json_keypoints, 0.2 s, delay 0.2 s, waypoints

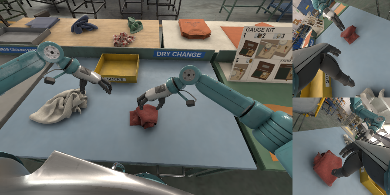R 414 81 935, -6 19 -98, -31 93 20, 58, tips 15 10 124, 21 83 125, 4 83 125. L 414 340 961, -3 8 -100, -38 92 8, 96, tips 15 12 123, 21 -106 124, 4 -106 125. Base. Head 15 53. Camera 126 19 1394, 58 16 -80, 26 -97 0
{"right": {"points": [421.4, 57.3, 1052.0, 426.2, 44.2, 926.6, 401.8, 116.8, 942.5], "thumb": [15.0, 10.2, 124.5], "index": [20.9, 83.4, 125.4], "middle": [4.0, 83.4, 125.4]}, "left": {"points": [417.8, 330.8, 1080.5, 391.7, 393.4, 965.8, 435.7, 286.5, 956.1], "thumb": [14.8, 11.7, 122.6], "index": [21.4, -106.2, 124.0], "middle": [4.1, -106.0, 125.1]}, "base": [0.0, 0.0, 0.000], "head": [0.265, 0.922]}

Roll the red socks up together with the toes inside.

{"right": {"points": [422.9, 48.3, 1041.1, 426.2, 39.2, 915.3, 404.4, 112.2, 933.8], "thumb": [15.0, 10.5, 124.3], "index": [20.7, 83.8, 125.1], "middle": [3.8, 83.1, 125.9]}, "left": {"points": [418.6, 330.2, 1079.7, 392.2, 392.8, 965.0, 436.2, 285.9, 955.2], "thumb": [14.8, 11.9, 122.5], "index": [21.3, -106.3, 124.3], "middle": [4.2, -106.1, 125.0]}, "base": [0.2, -0.2, 0.000], "head": [0.263, 0.923]}
